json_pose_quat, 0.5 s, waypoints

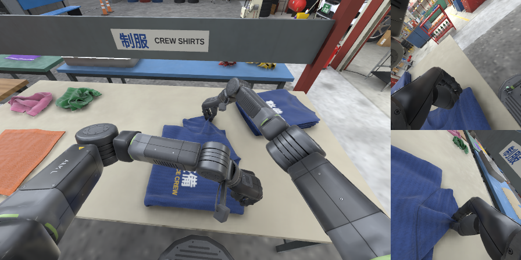R 660 -11 833, 0 0 -100, 42 91 0, 0, tips 15 37 126, 21 53 126, 5 52 126, -12 47 122, -28 49 109. L 276 -121 852, 0 0 -100, 0 100 0, 0, tips 14 -44 120, 23 -48 124, 3 -48 124, -13 -51 122, -28 -53 109. Base. Head 5 44. Camera 107 7 1353, 67 6 -74, 9 -100 -1
{"right": {"position": [0.660, -0.011, 0.833], "rotation": [0.002, 0.216, 0.976, -0.001], "gripper": 0.000, "thumb": [0.015, 0.037, 0.126], "index": [0.021, 0.053, 0.126], "middle": [0.005, 0.052, 0.126], "ring": [-0.012, 0.047, 0.122], "little": [-0.028, 0.049, 0.109]}, "left": {"position": [0.276, -0.121, 0.852], "rotation": [0.000, 0.002, 1.000, 0.001], "gripper": 0.000, "thumb": [0.014, -0.044, 0.120], "index": [0.023, -0.048, 0.124], "middle": [0.003, -0.048, 0.124], "ring": [-0.013, -0.051, 0.122], "little": [-0.028, -0.053, 0.109]}, "base": [0.000, 0.000, 0.000], "head": [0.085, 0.766]}

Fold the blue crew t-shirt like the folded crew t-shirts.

{"right": {"position": [0.658, -0.011, 0.833], "thumb": [0.022, 0.086, 0.096], "index": [0.018, 0.025, 0.112], "middle": [0.005, 0.037, 0.118]}, "left": {"thumb": [0.015, -0.042, 0.120], "index": [0.022, -0.046, 0.124], "middle": [0.004, -0.048, 0.124]}}
